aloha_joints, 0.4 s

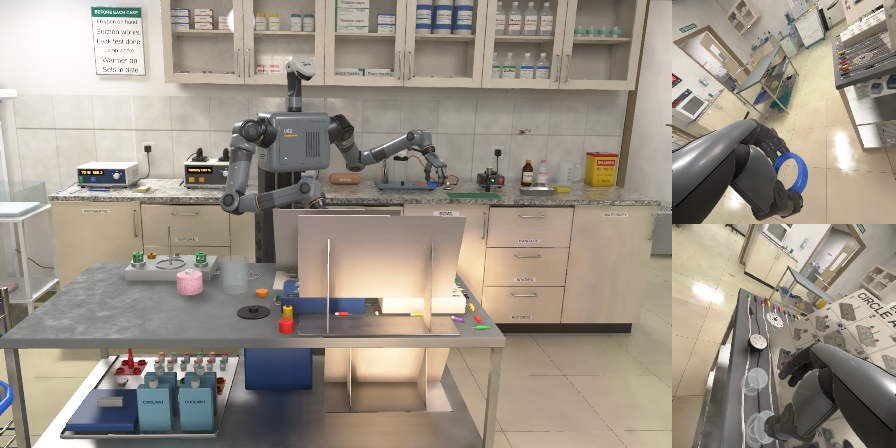R joints 9 21 -36 115 13 -72 18, 506 -59 96, 0 1 -100, 88 47 0, 53, tips 17 12 124, 27 81 125, 6 81 125, -13 40 66. L joints -39 36 56 126 69 -80 -11, 270 598 238, -1 0 -100, -99 -16 1, 50, tips 17 -13 123, 27 -80 124, 6 -79 124, -14 -43 56. Torso joints 768. Base. Camera 2237 -1049 656, -84 49 -24, 50 87 2
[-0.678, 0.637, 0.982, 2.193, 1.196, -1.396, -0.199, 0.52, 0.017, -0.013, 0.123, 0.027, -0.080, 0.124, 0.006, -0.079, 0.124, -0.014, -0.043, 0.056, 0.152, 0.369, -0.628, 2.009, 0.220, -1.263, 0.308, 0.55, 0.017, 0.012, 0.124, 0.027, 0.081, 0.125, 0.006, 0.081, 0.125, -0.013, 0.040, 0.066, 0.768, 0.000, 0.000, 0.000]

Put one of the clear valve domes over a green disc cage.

[-0.679, 0.635, 0.984, 2.196, 1.197, -1.397, -0.198, 0.36, 0.018, -0.030, 0.121, 0.027, -0.072, 0.123, 0.006, -0.070, 0.122, -0.013, -0.043, 0.056, 0.226, 0.264, -0.710, 1.832, 0.137, -1.195, 0.363, 0.55, 0.017, 0.013, 0.124, 0.027, 0.082, 0.125, 0.006, 0.082, 0.125, -0.013, 0.040, 0.066, 0.768, 0.000, 0.000, 0.000]
